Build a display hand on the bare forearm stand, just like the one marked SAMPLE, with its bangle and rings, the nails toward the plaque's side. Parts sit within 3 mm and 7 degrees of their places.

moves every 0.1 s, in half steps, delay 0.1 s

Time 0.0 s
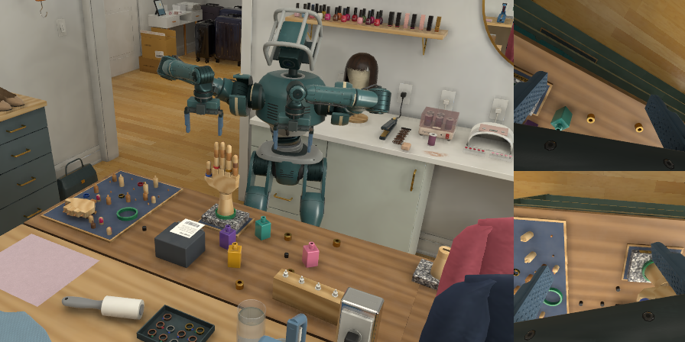C527 R454677674501600500599499483110e415633737 L536684658501600501599499484110e610638669

hold
R500494500 L500494500
R500480500e500482500 L500480500e500482500
R500464500e500464500 L500464500e500464500
R500454500e500456500 L500454500e500456500
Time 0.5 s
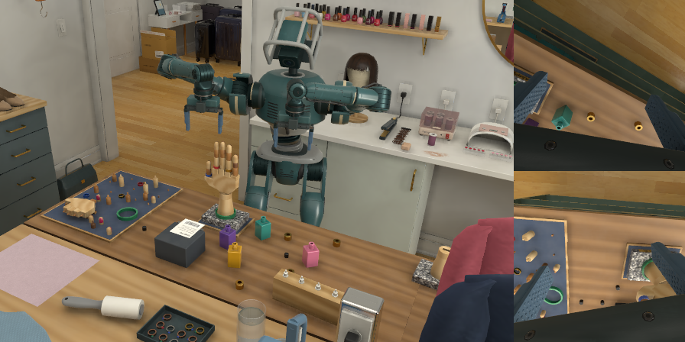C527 R454673674501600500599499483110e415629737 L536679658501600501599499484110e609634669

R500456500e500458500 L500456500e500458500
R500464500e500460500 L500464500e500460500
R500478500e498470501 L500478500e502472499
hold
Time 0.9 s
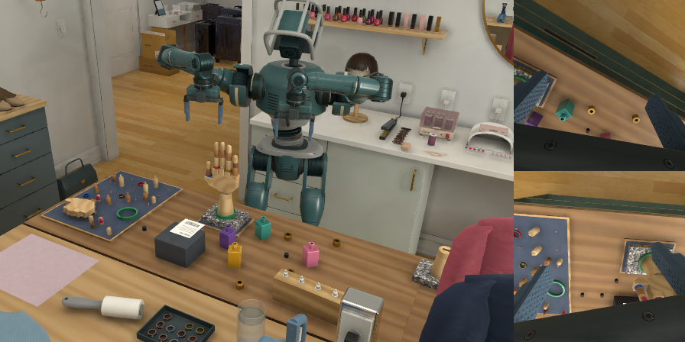C527 R454665674501600500599499483110e415621737 L536671658501600501599499484110e610626669

hold
hold
hold
hold
L498500501
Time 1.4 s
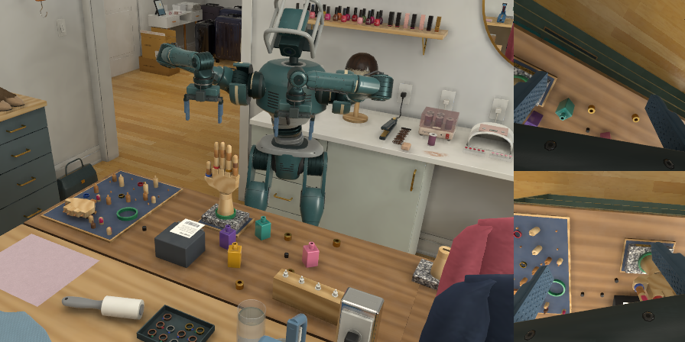C527 R454665674501600500599499483110e415621737 L536671658501600501599499484110e610626669

L493502501501500504500
L483504501504498512500
L471506503511496520500
L458506503515494529500
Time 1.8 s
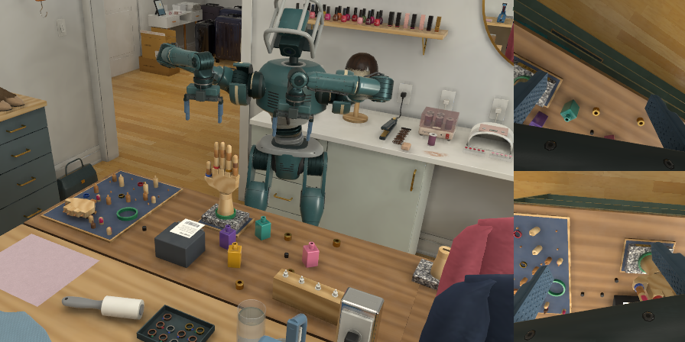C527 R454665674501600500599499483110e415621737 L532672658492600505599508485110e610628668

L450504502519490536500
L442498498521486545500
L435490493523482551500e518544493
L432480483527476555500e519548495
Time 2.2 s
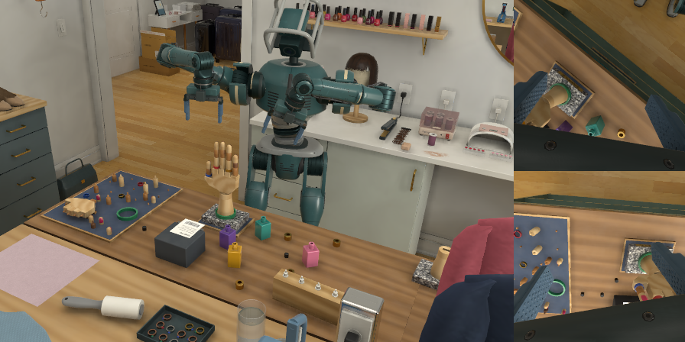C527 R454665674501600500599499483110e415621737 L522672659466592516593535496110e612635667

L432468470531472560500e523558497
L441460452531466565500e528566500
L454450434534458568500
L472446412535452569500
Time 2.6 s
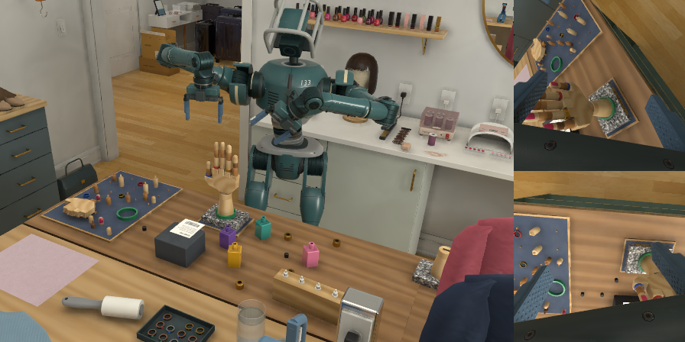C527 R454665674501600500599499483110e415621737 L508665651425562521566570528110e616647666

L496446387537448568500
L526454366538442567500
L556468350537434565500e537566524
L587486340536430561500
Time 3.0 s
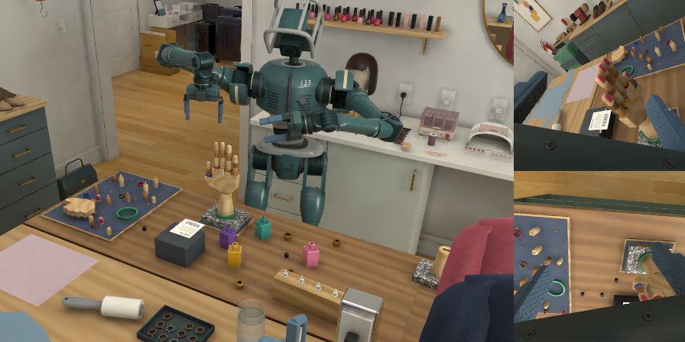C527 R454665674501600500599499483110e415621737 L511654621401509489500573569110e625666669

L618506338537428555500
L646530344536426551500
L667552357532426546500
L682570379531426542500
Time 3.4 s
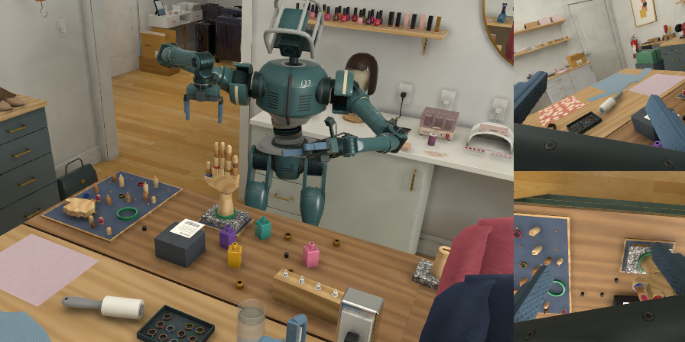C527 R454665674501600500599499483110e415621737 L540660587423485438438542567110e632680677

L690584401530428535500
L690590426528432529500e527536537
L683594450524436524500e522536536
L669592471524440520500e520528535
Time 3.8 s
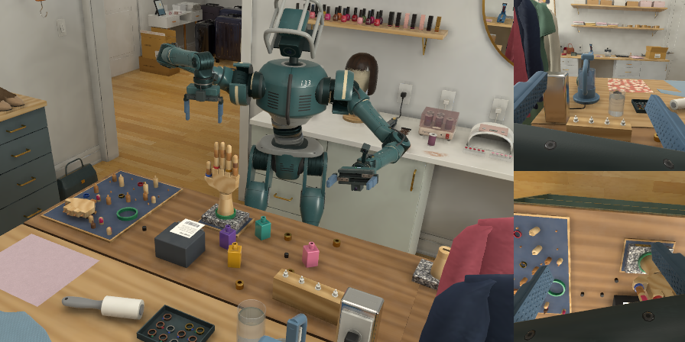C527 R454665674501600500599499483110e415621737 L576676571461488409408515537110e637686683

L652582488518448516500
L631572500514456511500
L607560506513464507500
L582544509511472507500
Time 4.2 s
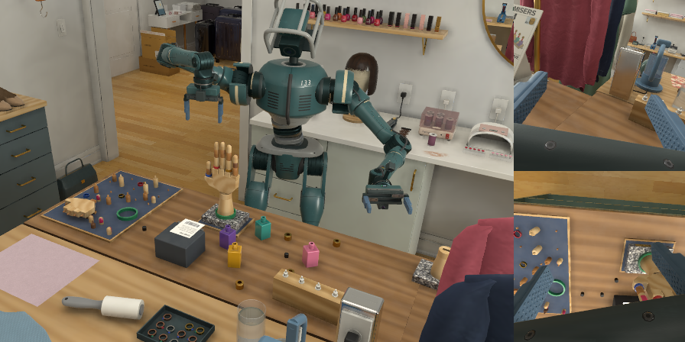C527 R454665674501600500599499483110e415621737 L609694568500500400400502500110e642692691

L553530509507480505500
L527516504504490502500
hold
hold
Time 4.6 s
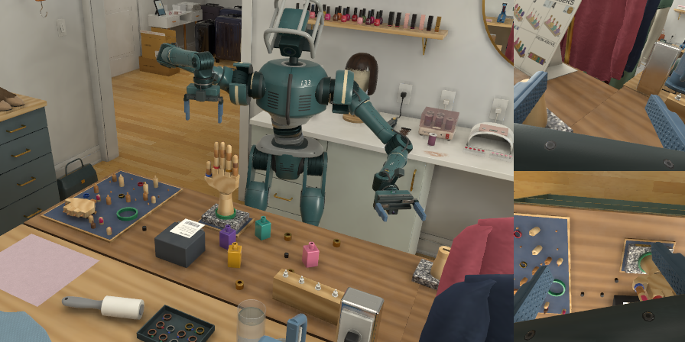C527 R454665674501600500599499483110e415621737 L617699569509504400400500491110e643692692

hold
L500500500
B500501500
B502505499
L500500500 B505511497
B509519495
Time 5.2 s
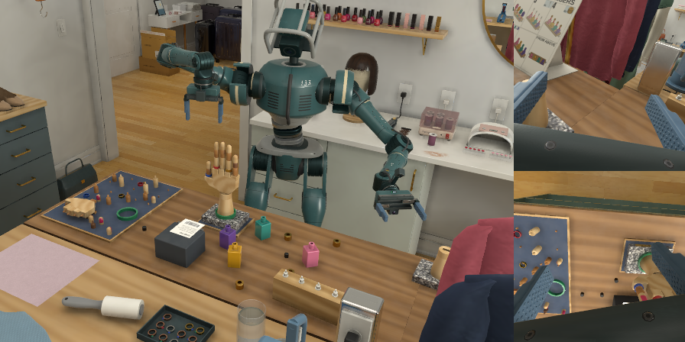C527 R455665674501600500599499483110e417621736 L618698569509503400400500491110e644692691

B511525494
B513529493
B514532492
B515533492
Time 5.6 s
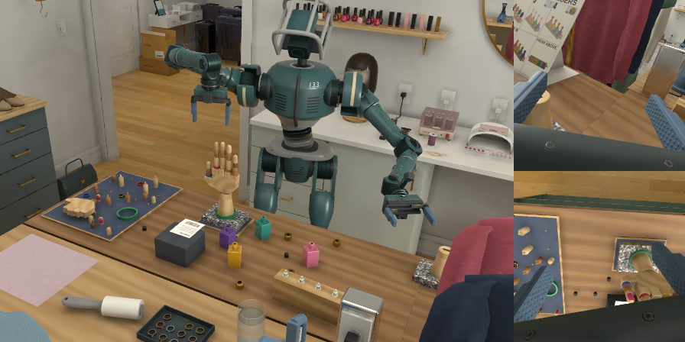C527 R464665668501600500598499481110e428621731 L624699560507504400400500493110e654692681

B515532492
B513529493
B511525493
B509520495
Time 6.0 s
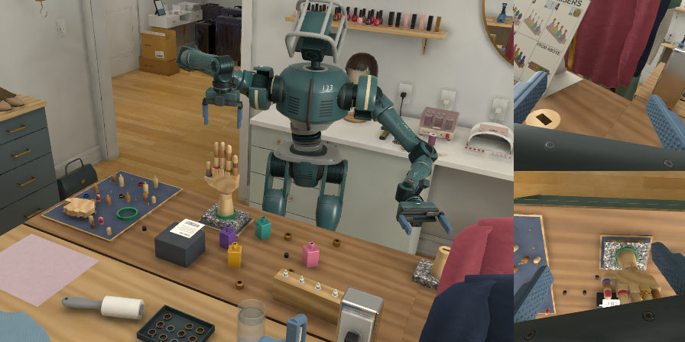C527 R473665662500600500598500479110e437621727 L631699551505504400400500495110e662692673

B506514496
B503507498
hold
hold
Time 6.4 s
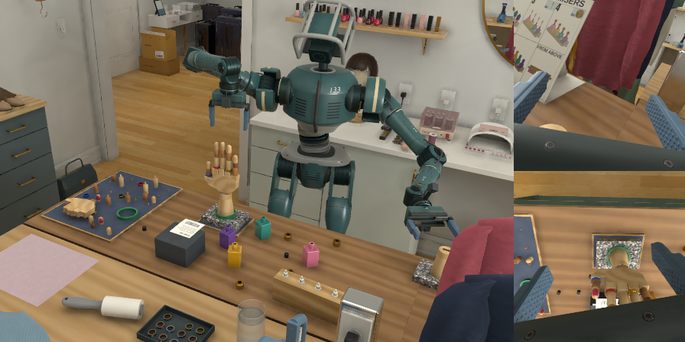C527 R478665659500600500597500478110e442621724 L635699546504504400400500496110e667692667

hold
hold
L511498520500500500476
L522498544
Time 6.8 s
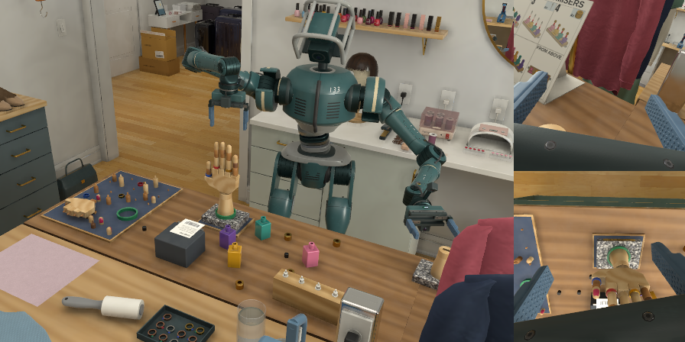C527 R478665660501600500597499478110e442621725 L634699546504504400400500496110e667692667

L535520562
L540546568
L536556554500498500500
L526550533
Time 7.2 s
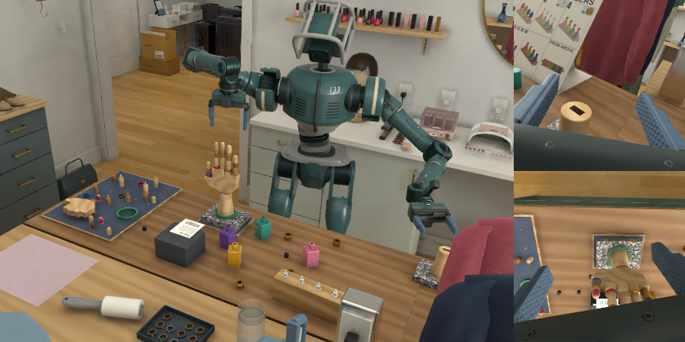C527 R478665660501600500597499478110e442621725 L642705560504504400400500496086e678692680

L513532513
hold
L500502500
hold
